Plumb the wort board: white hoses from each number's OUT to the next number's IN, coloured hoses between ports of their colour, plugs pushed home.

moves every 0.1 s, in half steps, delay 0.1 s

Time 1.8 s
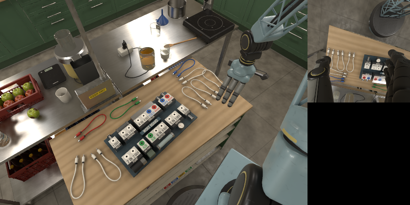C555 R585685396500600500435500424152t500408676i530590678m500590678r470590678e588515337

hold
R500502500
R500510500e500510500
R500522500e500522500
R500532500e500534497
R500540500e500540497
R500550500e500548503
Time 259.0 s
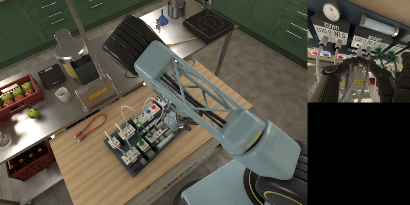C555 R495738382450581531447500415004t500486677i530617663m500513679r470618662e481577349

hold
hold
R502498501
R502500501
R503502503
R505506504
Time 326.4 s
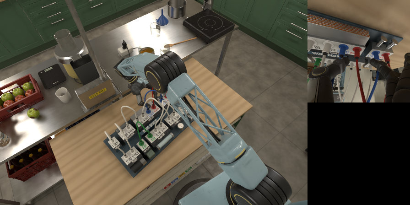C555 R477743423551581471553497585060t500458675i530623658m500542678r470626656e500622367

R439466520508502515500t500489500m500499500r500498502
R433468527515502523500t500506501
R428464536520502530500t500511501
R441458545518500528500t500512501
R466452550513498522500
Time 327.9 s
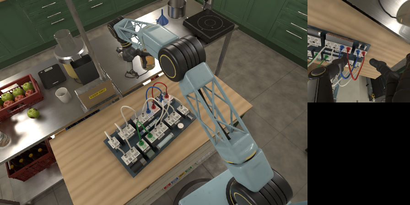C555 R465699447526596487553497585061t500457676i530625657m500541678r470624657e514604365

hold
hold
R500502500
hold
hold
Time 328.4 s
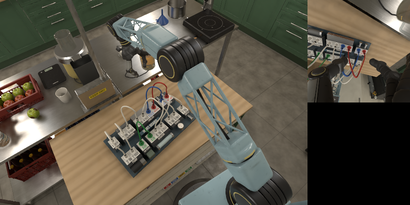C555 R465699447527595486553497585061t500457676i530625657m500541678r470624657e513605365

hold
hold
hold
hold
hold
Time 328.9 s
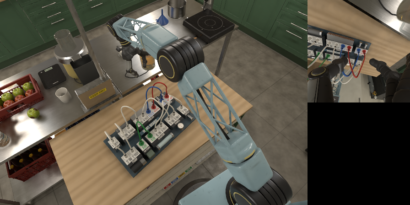C555 R465699447527595486553497585061t500457676i530625657m500541678r470624657e513605365

hold
hold
hold
hold
hold
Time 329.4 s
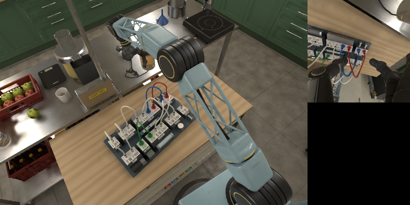C555 R465699447527595486553497585061t500457676i530625657m500541678r470624657e513605365

done
